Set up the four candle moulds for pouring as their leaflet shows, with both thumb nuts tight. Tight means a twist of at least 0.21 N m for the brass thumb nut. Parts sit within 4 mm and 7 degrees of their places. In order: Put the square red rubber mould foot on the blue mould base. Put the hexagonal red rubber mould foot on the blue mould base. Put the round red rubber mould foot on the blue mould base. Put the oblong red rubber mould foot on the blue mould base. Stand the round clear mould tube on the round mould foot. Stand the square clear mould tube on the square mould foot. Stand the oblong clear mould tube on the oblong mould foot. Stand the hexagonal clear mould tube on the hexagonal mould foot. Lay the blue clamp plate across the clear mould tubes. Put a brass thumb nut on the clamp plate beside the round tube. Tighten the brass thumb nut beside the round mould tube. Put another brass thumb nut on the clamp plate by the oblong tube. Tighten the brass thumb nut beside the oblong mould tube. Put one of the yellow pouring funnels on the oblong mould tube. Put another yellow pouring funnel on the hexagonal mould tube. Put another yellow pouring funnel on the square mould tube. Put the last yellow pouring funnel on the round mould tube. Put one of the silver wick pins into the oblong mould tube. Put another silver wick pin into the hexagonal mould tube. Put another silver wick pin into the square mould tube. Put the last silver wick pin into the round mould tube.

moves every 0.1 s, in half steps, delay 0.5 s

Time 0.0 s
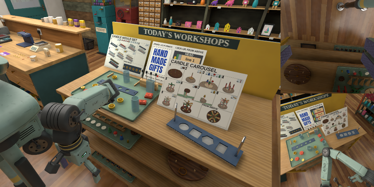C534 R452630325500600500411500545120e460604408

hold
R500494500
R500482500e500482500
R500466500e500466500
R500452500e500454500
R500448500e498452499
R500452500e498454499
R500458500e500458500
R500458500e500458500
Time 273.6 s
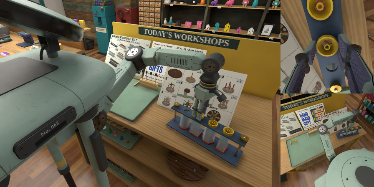C534 R568626396500600500420500439038e493579444

R500504500
R500498500
hold
hold
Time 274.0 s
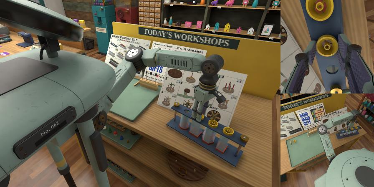C534 R568627396500600500420500439038e493580444

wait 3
R500498500500500500515
hold
R500498500
hold
hold
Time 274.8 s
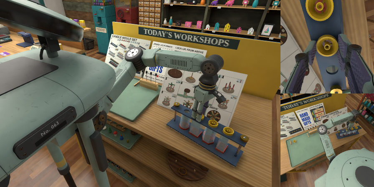C534 R568627396500600500420500439038e493579444

hold
hold
hold
R498482503
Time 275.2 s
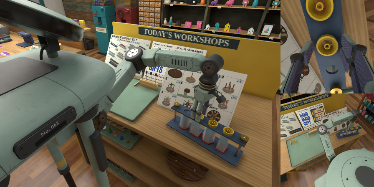C534 R568627396500600500420500439054e493579444

R491464511
R474458531502500501500
R453462552
R437468572
R429474582
R428480584499502502500
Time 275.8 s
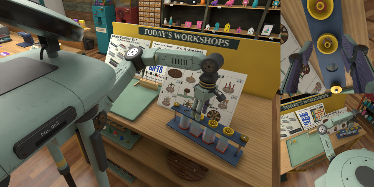C534 R568623397500600500420500439054e492578444

R428486584
R427494585
R424500588
R425504586
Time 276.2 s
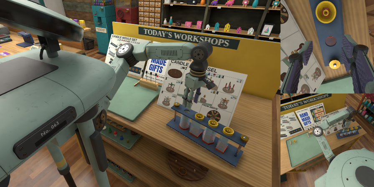C534 R555616411501600500420501439054e477576451

R425506586501502503500
R427508585
R427510585500502500500
R426512587e412504494
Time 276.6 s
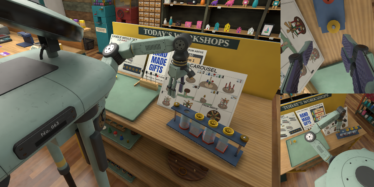C534 R538614431500600500420500440054e458579458

R424514588e413498488
R426514584501502503500e424506488
R426516587e427500482
R425516589e431498480
